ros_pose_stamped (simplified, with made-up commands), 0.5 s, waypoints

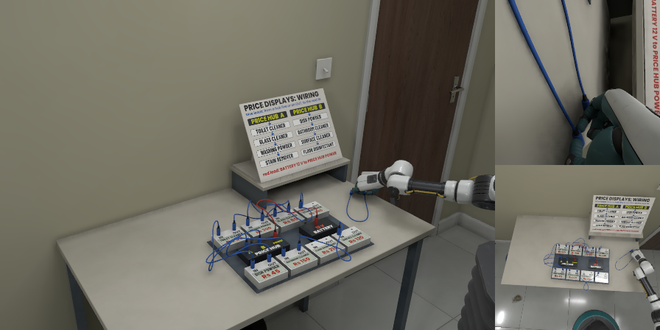R 455 -702 1, 9 -64 -76, 99 13 1, 3, tips 17 34 106, 18 58 107, 6 44 74, -10 41 66, -21 39 60. Base. Camera 465 1041 899, 24 -87 -42, -96 -27 2
pose: {position: {x: 0.4546, y: -0.7024, z: 0.0009}, orientation: {x: 0.618, y: 0.707, z: -0.225, w: 0.261}}
gripper: {position: 0.0026}
thumb: {thumb_x: 0.0174, thumb_y: 0.0335, thumb_z: 0.1057}
index: {index_x: 0.0184, index_y: 0.0585, index_z: 0.1072}
middle: {middle_x: 0.0063, middle_y: 0.0437, middle_z: 0.0738}
ring: {ring_x: -0.0098, ring_y: 0.0406, ring_z: 0.0661}
little: {little_x: -0.0215, little_y: 0.0388, little_z: 0.0598}
base: {forward: 0.0000, left: 0.0000, turn_left: 0.000}

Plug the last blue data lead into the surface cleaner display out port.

pose: {position: {x: 0.4542, y: -0.7021, z: 0.0152}, orientation: {x: 0.619, y: 0.707, z: -0.224, w: 0.257}}
gripper: {position: 0.0000}
thumb: {thumb_x: 0.0187, thumb_y: 0.0415, thumb_z: 0.1023}
index: {index_x: 0.0199, index_y: 0.0505, index_z: 0.1039}
middle: {middle_x: 0.0064, middle_y: 0.0438, middle_z: 0.0686}
ring: {ring_x: -0.0098, ring_y: 0.0406, ring_z: 0.0608}
little: {little_x: -0.0207, little_y: 0.0401, little_z: 0.0547}
base: {forward: -0.0007, left: 0.0007, turn_left: 0.001}
